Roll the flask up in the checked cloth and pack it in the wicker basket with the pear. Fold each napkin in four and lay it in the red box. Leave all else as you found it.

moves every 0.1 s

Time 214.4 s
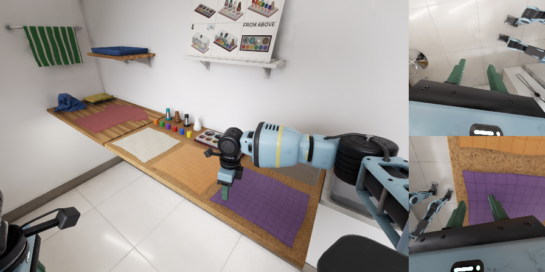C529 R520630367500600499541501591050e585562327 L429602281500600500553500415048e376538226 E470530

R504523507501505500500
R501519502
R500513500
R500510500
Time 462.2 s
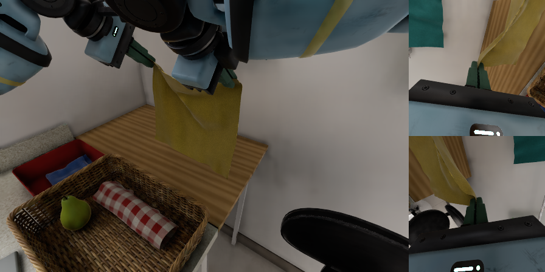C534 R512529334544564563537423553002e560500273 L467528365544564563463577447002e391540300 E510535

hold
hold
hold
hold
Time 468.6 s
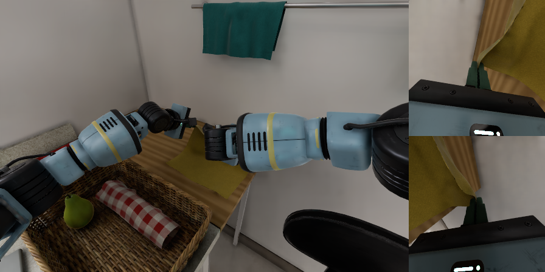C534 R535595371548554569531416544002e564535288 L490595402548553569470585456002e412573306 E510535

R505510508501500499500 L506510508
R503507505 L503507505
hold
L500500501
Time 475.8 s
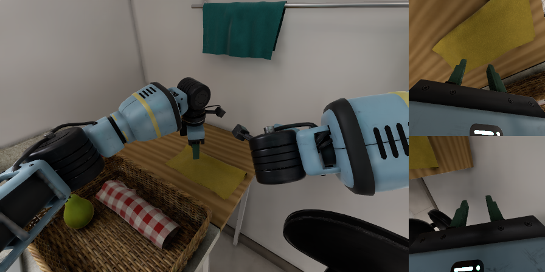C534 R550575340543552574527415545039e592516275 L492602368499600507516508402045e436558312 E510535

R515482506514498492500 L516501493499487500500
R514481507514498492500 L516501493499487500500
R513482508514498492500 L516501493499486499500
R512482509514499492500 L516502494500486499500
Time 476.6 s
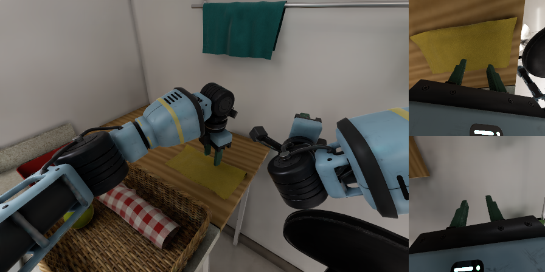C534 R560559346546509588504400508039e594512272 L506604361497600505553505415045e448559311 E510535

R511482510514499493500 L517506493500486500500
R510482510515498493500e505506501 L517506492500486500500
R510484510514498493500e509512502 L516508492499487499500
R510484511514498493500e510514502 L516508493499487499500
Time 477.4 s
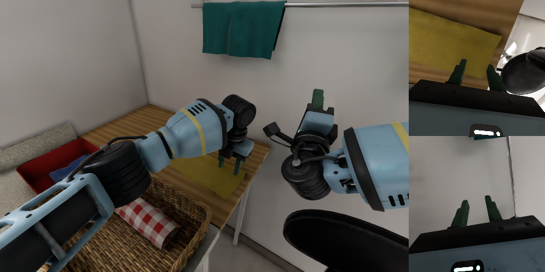C534 R569545355539464585485407467036e600521273 L520610355497600502581504442045e459562308 E510535

R501496502503500498500
L500502500
hold
L500500500
hold
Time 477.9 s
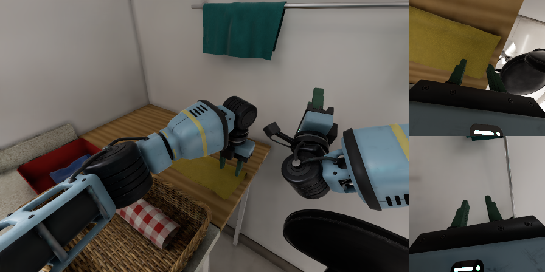C534 R569545355539462584484407466036e600522273 L520611355497600502582504443045e460563308 E510535

L501502499
L503505499500501500500
L505510497
L506512497500501500500
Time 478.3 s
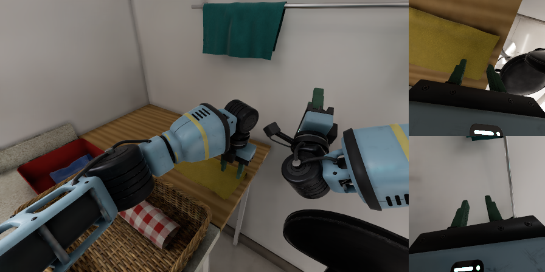C534 R569545355539462584484407466036e600522273 L521613354497600502582504442045e461564307 E510535

L507513497500502500500
L506513496
L505513497500501500500
L504511498500501500500
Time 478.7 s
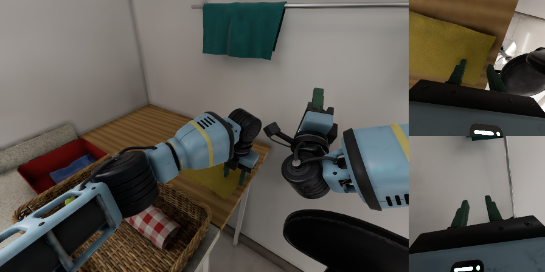C534 R569545355539462584484407466036e600522273 L524620353497600502580504441045e463566306 E510535

L502510499
L501509499
L500508500
L500507500
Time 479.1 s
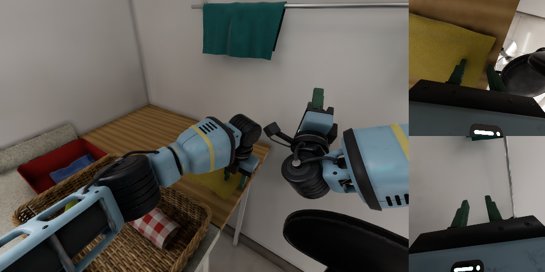C534 R569545355539462584484407466036e600522273 L525624352497600502580504440045e464568305 E510535

L500504500
L500502500500500500495
L499502501
L497502503500500500493
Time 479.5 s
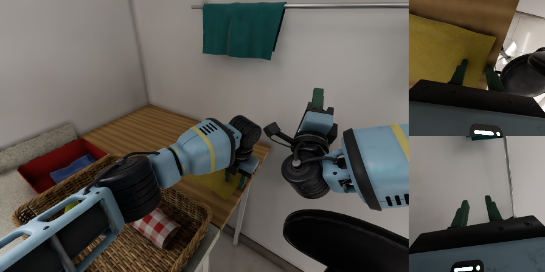C534 R569545356539462584484407466036e600522274 L525624352498600502580503440035e464569305 E510535

L496502503
L496502503500500501494
L496502502
L497502502500500500494
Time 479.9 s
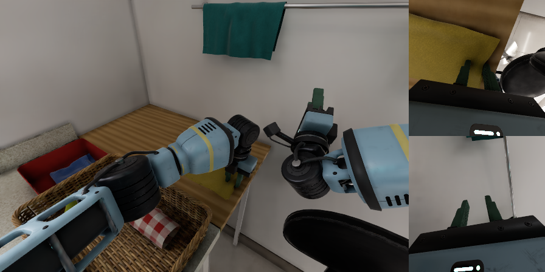C534 R569545355539462584484407466036e600522274 L523624353497600502580504440023e464568305 E510535

L497502502
L497502502500500500494
hold
L497502502500500500492
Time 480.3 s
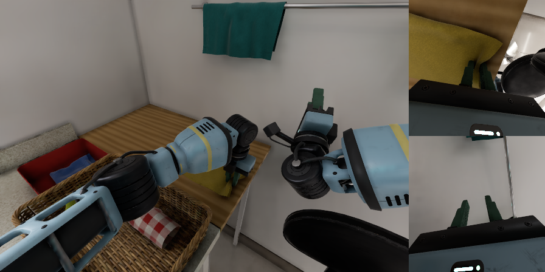C534 R569545355539462584484407466036e600522274 L522624354497600502580504440010e463569305 E510535

L496503503500500500492
L496503503
hold
hold
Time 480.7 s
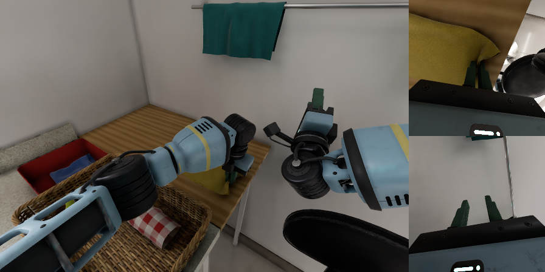C534 R569545356539462584484407466036e600522274 L522624355497600502580504440007e463569306 E510535

L498502501
hold
hold
hold
L498498501500499500500
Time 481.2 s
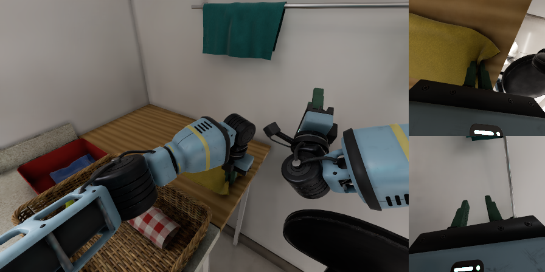C534 R569545355539462584484407466036e600522274 L521624355497600502580504440007e462569306 E510535

L496492502
L494482504500498500500e494488505
L493474505500497500495
L491470505500497500500
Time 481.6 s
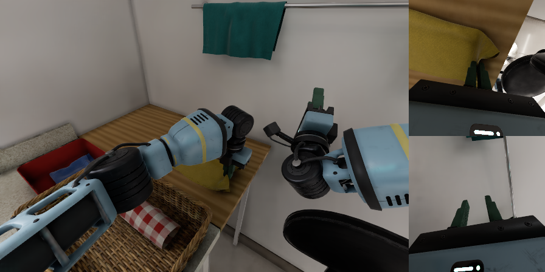C534 R569545355539462584484407466036e601522273 L519617356497600503582504442005e460564307 E510535

L490469506501497500500
L489469508502498500500
L488470508502498500500
L487470508502498500500
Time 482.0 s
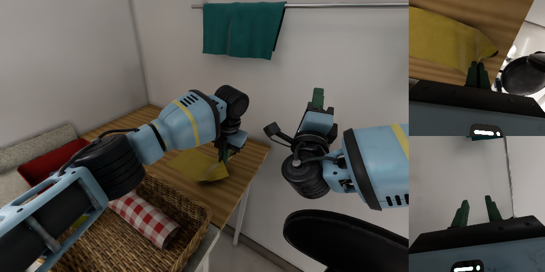C534 R569545355539462584484407466036e600522273 L514603360497600505584505446003e456558310 E510535

L487470508503498500500
L486471509503497500500
L486474510503496500500
L484475511502495499500
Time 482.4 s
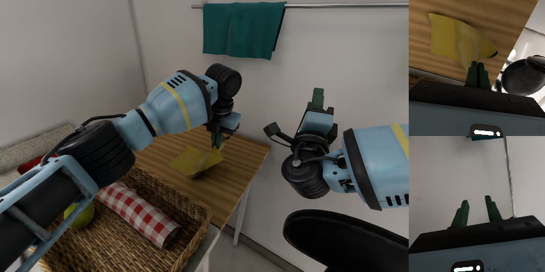C534 R569545355539462584484407466036e600522273 L508591364497600509586507450003e452553311 E510535

L483475511502495499500
L481476510503493498500
L479477510504491498500e481488503
L477477511504491497500
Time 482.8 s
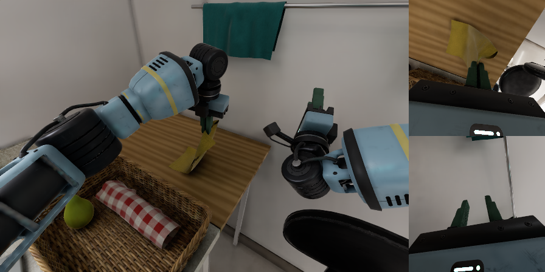C534 R569545355539462584484407466036e600522273 L500580368499599513591507459003e445547312 E510535

L476478511504490497500
L475479511504489497500
L474480512504488497500
L473482512504487496500
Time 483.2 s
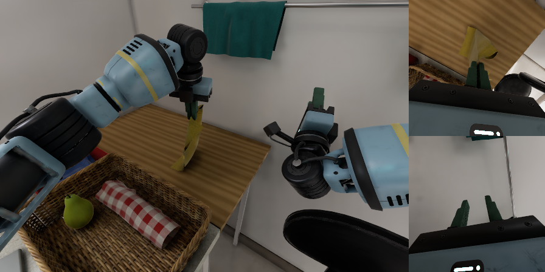C534 R569544355539462584484407466036e601522273 L489570373501598519597504475003e437543312 E510535

L473484511505487496500
L473487511505488497500
L474489511505489496500
L475490512504488495500
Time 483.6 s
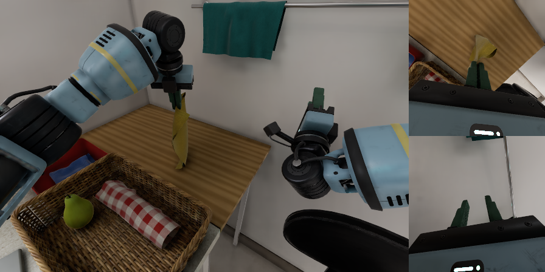C534 R569545355539462584484407466036e601522273 L478565378502597526600500492003e428543312 E510535

L474490512503487495500
L474491512503487494500e483496497
L475492511503488494500
L485495507502492496500
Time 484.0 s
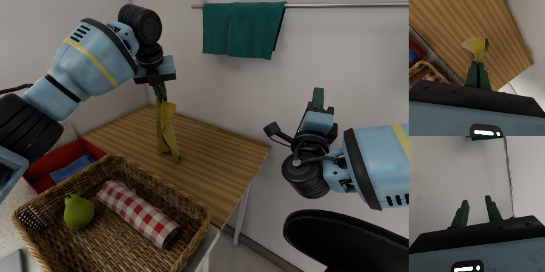C534 R569545355539462584484407466036e600522273 L467561383505595531599491511003e421542311 E510535

L495499502
hold
hold
hold
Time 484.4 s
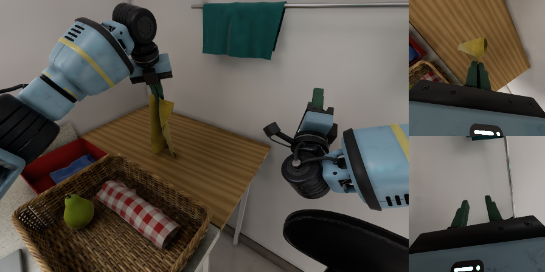C534 R569545355539462584484407466036e600522273 L464560385505594533598489516003e420542311 E510535

hold
hold
hold
hold
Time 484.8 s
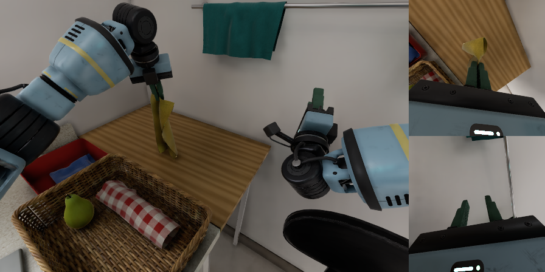C534 R569545355539462584484407466036e600522273 L465560385505594533598489515003e420542311 E510535

hold
hold
hold
hold
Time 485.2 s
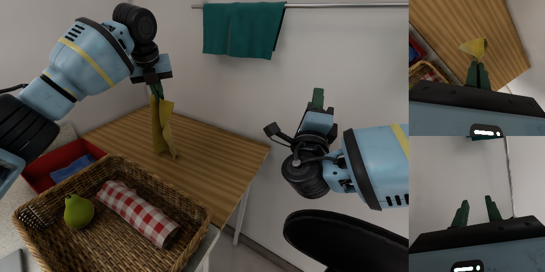C534 R569545355539462584484407466036e600522273 L465560385505594533598489515003e420542311 E510535

hold
hold
hold
hold
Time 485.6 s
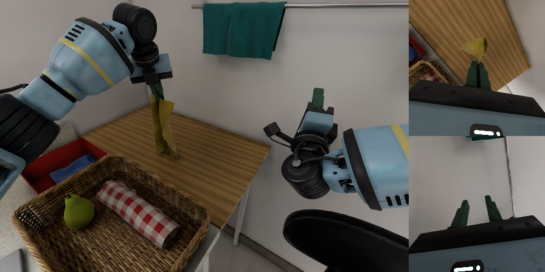C534 R569545355539462584484407466036e600522273 L465560385505594532598489515003e420542311 E510535

hold
hold
hold
hold
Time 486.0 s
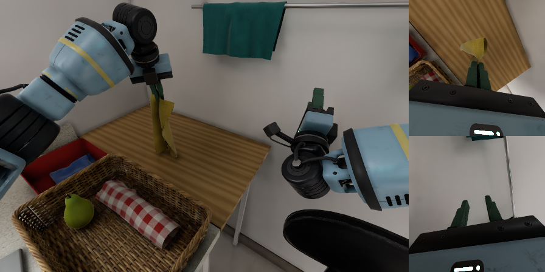C534 R569545355539462584484407466036e600522273 L465560385505594532598489515003e420542311 E510535

hold
hold
hold
hold
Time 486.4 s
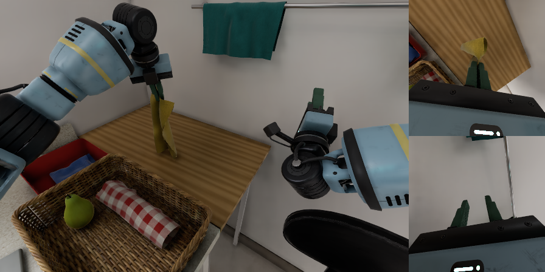C534 R569545355539462584484407466036e600522273 L465560385505594532598489515003e420542311 E510535

hold
hold
L489497505501494496500
L477494510502488493500
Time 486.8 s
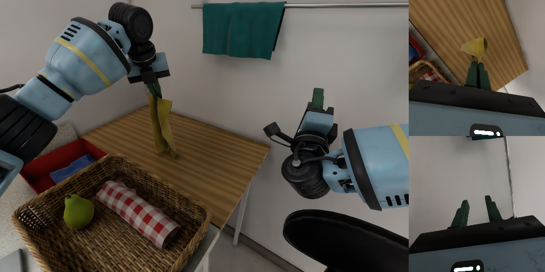C534 R569545355539462584484407466036e600522273 L463559385506594533597487519003e419542311 E510535

L471493512503486491500
L471495512503486491500
L472496511503486492500
L472497511503486492500
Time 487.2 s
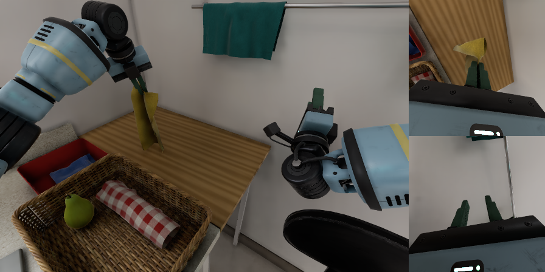C534 R569545355539462584484407466036e601522273 L450557391511592539589474538003e412543310 E510535

L470499511503486491500
L468500511504486491500
L466501511504485491500e480504493
L466502511504485490500
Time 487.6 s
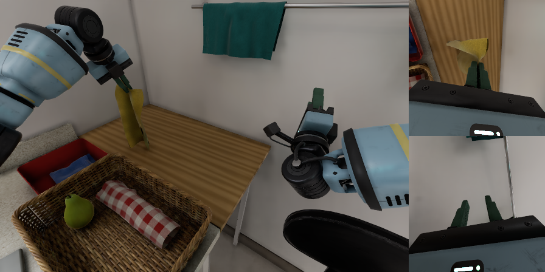C534 R569545355539462584484407466036e601522273 L436557396513588546574460554003e405545307 E510535

L466502510504486490500
L467503507503487491500
L470503503502490493500
L473504500501493495500
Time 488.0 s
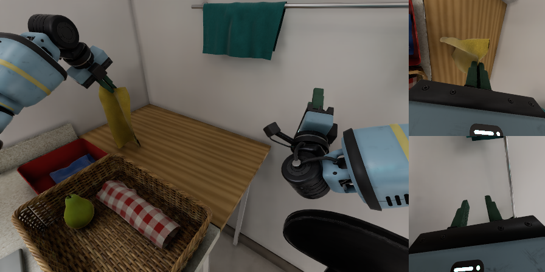C534 R569545355539462584484407466036e600522273 L422558399516584553556449565003e397548304 E510535

L475509495499496496500
L476513491497498497500
L476518488496499498500
L476521485495499499500
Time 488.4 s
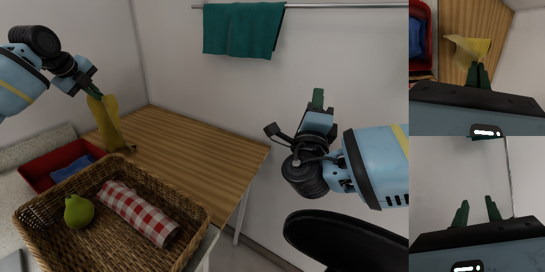C534 R569545356539462584484407466036e600522273 L410565395517585550551449570003e390552300 E510535

L478523482494500499500
L480523481494500499500
L483523481495501499500e481508485
L484523480495501499500
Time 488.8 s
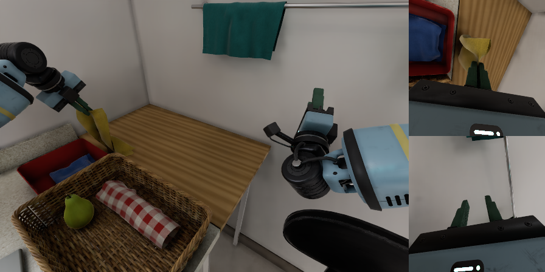C534 R569545355539462584484407466036e600522273 L401575386519589543550454573003e382556294 E510535

L485524480494501499500
L486523480493502499500
L486523480493502500500
L485523479494502500500
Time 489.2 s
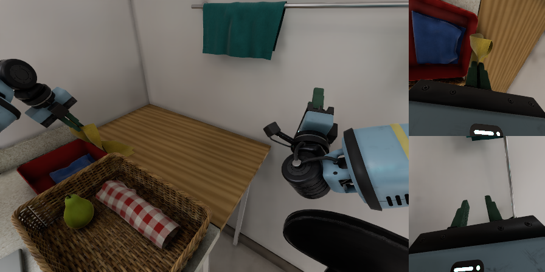C534 R569545355539462584484407466036e600522273 L395585377520592533552461576003e376560288 E510535

L485522478494502501500
L485520478494501502500
L485519477495501502500
L484518476495500502500
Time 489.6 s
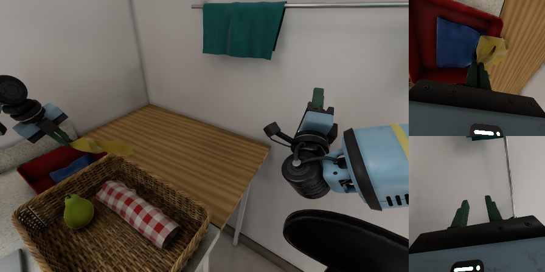C534 R569545355539462584484407466036e600522273 L388594367518595526554469578003e370562280 E510535

L484516476495500503500
L484514478496500503500
L488510483497500502500
L493506489498500501500
